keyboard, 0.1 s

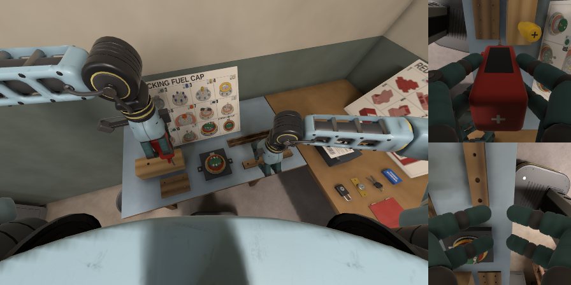R 181 517 211, 0 100 0, 27 0 -96, 13, tips 19 -15 109, 19 14 109, -19 15 109, -19 -14 109. L -146 354 199, -1 100 0, -27 -1 96, 34, tips 19 25 130, 19 -26 131, -19 -26 131, -19 26 131. Base. Head 0 60. Camera 632, 0 87 50, 100 0 0

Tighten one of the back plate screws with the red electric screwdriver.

R> x1 L> d20 f1 w7 x15
